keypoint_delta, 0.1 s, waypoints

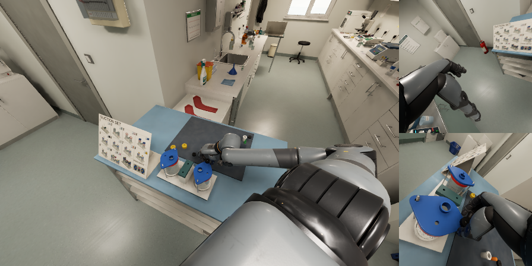R 41 660 446, 1 100 1, -85 1 53, 32, tips 17 22 124, 26 71 125, 6 71 125, -13 40 66. L -577 225 -126, 0 100 0, 62 0 -79, 96, tips 17 13 122, 29 -106 123, 6 -107 125, -18 -107 121. Base. Head -38 45. Camera 826, 0 71 71, 100 0 0

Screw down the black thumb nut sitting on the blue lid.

R503498504509500515487500484t500499500i500500500m500501500r500500500 L499501501500499500500499500 B500500499 E505500
